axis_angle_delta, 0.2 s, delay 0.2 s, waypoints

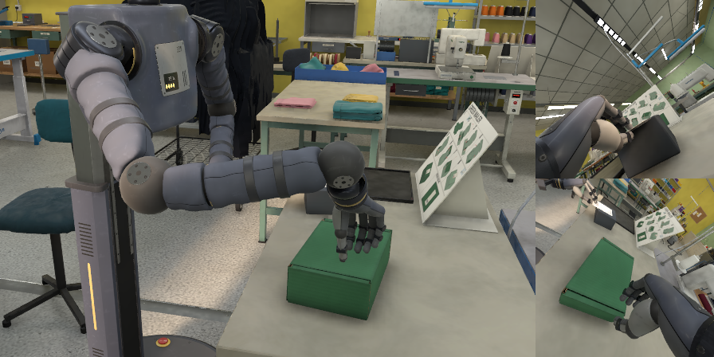R 597 -201 145, 0 0 -100, 15 99 0, 30, tips 15 25 124, 21 69 126, 4 69 125, -13 70 122, -27 72 109. L 337 282 79, 86 34 -38, -35 -14 -93, 1, tips 15 -37 124, 21 -53 126, 4 -53 126, -12 -52 122, -28 -53 110. Base. Camera 769 -1064 591, -34 88 -34, 93 37 2

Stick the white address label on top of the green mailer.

right position: 0.0 0.0 0.0; rotation: 0.40 0.21 0.89 0.4; gripper: 3.0; thumb: 0.0 0.0 0.0; index: 0.0 0.0 0.0; middle: 0.0 0.0 0.0; ring: 0.0 0.0 0.0; little: -0.1 0.1 0.0
left position: -0.6 -0.2 0.9; rotation: 0.08 0.41 -0.91 0.8; gripper: 0.1; thumb: 0.0 -0.3 -0.1; index: 0.0 0.4 -0.2; middle: 0.0 0.2 -0.1; ring: 0.0 0.4 0.0; little: 0.0 0.3 0.0
base: 0.0 0.0 0.0
